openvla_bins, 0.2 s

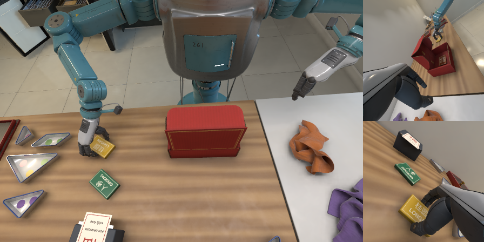R -305 93 696, 7 53 85, -51 75 -43, 54, tips 15 12 125, 21 80 125, 4 81 126. L 348 -81 543, 0 58 82, 83 -46 32, 14, tips 15 -27 125, 15 -67 126, 7 -43 74. Base. Camera 633, -7 -53 -84

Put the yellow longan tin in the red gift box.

127 125 122 128 128 128 100 128 135 126 128 123 127 128 125 127 128 128 128 128 128 128 36 128 128 128 128 128 128 128 128 128 128 128 128
